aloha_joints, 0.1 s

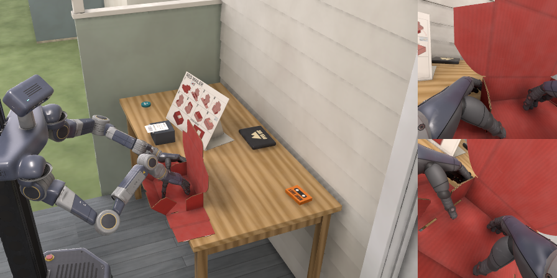R joints 14 61 -56 79 31 -81 32, 604 -30 797, 1 0 -100, 97 24 1, 89, tips 14 -5 125, 21 99 125, 4 99 125, -12 100 122, -27 98 105. L joints 48 66 -94 89 17 -24 104, 645 98 806, 39 -67 -64, -92 -28 -28, 96, tips 22 10 123, 21 -99 126, 4 -106 125, -13 -107 122, -28 -104 103. Torso joints 410. Base. Camera 547 -1663 2085, 11 84 -52, 99 -13 0
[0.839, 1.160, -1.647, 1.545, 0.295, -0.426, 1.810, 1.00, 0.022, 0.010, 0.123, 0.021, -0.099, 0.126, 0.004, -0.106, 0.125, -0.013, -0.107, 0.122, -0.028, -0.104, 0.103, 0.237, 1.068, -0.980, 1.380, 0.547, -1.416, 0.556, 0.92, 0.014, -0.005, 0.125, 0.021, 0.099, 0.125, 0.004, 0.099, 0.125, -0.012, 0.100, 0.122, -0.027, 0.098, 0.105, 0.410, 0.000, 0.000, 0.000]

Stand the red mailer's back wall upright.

[0.832, 1.134, -1.644, 1.537, 0.260, -0.426, 1.803, 0.85, 0.013, 0.007, 0.123, 0.022, -0.094, 0.127, 0.004, -0.107, 0.125, -0.013, -0.107, 0.122, -0.028, -0.105, 0.102, 0.257, 1.117, -0.934, 1.402, 0.597, -1.451, 0.576, 1.00, 0.015, -0.011, 0.123, 0.021, 0.105, 0.125, 0.004, 0.106, 0.126, -0.013, 0.106, 0.122, -0.028, 0.104, 0.102, 0.410, 0.000, 0.000, 0.000]
